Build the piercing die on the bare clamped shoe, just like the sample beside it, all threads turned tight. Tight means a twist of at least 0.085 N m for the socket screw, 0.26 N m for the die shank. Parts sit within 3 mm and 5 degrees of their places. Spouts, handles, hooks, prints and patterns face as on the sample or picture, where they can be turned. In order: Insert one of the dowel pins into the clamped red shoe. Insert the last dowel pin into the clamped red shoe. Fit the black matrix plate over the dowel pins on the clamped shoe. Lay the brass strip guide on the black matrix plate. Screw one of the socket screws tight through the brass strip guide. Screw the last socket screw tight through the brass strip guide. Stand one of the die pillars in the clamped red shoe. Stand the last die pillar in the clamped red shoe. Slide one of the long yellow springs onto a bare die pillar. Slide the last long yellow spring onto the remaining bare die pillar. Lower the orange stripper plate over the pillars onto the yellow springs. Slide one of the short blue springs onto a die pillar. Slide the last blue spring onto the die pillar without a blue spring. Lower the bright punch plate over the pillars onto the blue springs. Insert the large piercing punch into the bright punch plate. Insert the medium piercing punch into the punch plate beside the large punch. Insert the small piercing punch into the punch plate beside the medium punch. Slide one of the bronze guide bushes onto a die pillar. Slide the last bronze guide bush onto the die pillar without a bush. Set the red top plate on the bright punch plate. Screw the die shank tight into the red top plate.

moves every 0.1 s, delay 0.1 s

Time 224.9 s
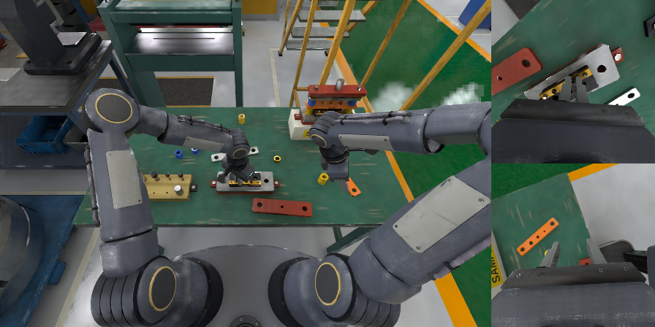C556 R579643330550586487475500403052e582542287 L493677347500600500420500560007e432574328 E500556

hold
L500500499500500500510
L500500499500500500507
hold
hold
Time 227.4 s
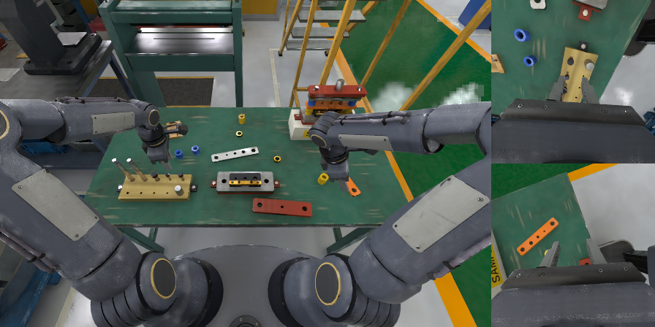C556 R579644330550586487475500403052e582542288 L430653352500600501525500403032e412547292 E500556

L460490502500455500500
L459490502500454500500
L459490502500454500500
L459490502500454500500
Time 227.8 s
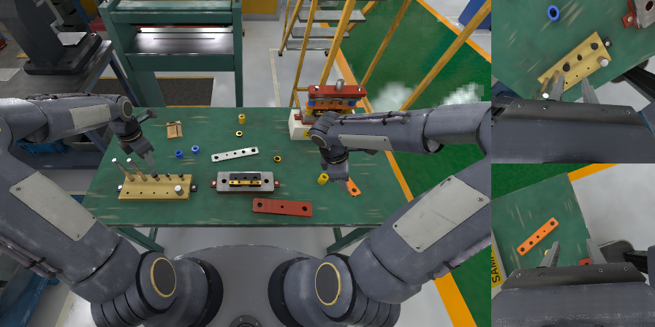C556 R579644330550586487475500403052e582542288 L413649354500600500579500439032e412546289 E500556

L460490502500455500500
L467492502500463500500
L478494501500474500500
L488497500500486501500
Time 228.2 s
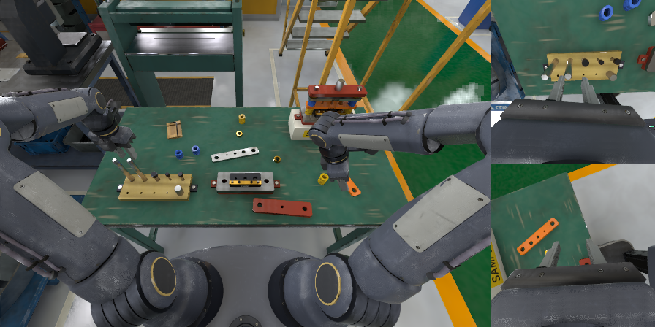C556 R579644330550586487475500403052e582542288 L398645355500600500600500496032e411546289 E500556

hold
L501499499500500500500
hold
hold
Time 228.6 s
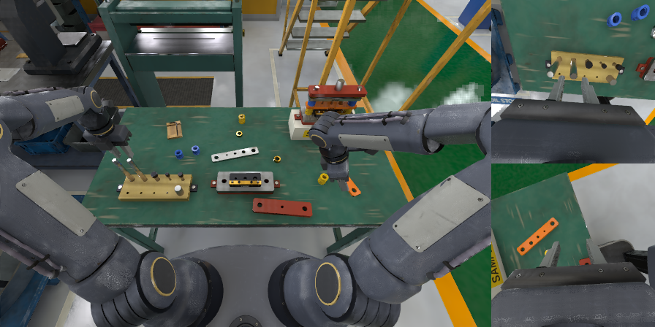C556 R579644330550586487475500403052e582542288 L397645355500600500600500500032e411546289 E500556

hold
hold
L501500499
hold
hold
L501499499
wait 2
L501507499
L501517499
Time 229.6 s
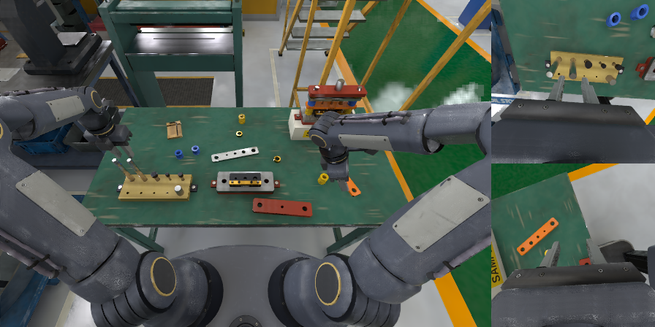C556 R579644330550586487475500403052e582542288 L397645355500600500600500500032e411546289 E500556

L500529498
L500537499
L500542499
L500541499
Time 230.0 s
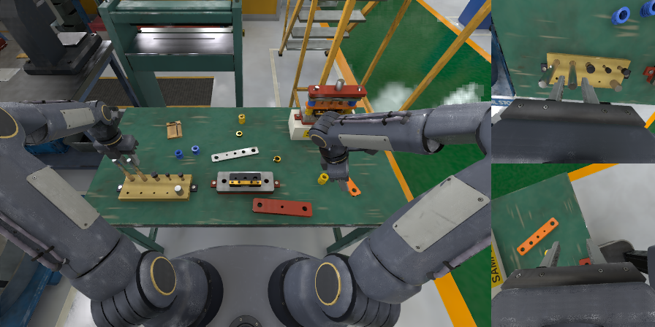C556 R579644330550586487475500403052e582542288 L397658355500600500600500500032e409550294 E500556

L500533498
L501523499
L501510499
hold
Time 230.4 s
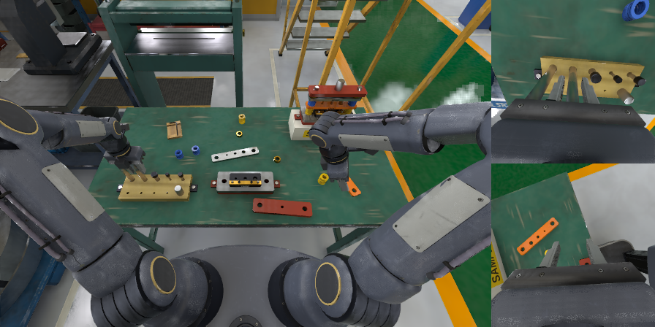C556 R579644330550586487475500403052e582542288 L397671355500600500600500500032e407556300 E500556

L500499499
L500499500500500500468
hold
L501499499
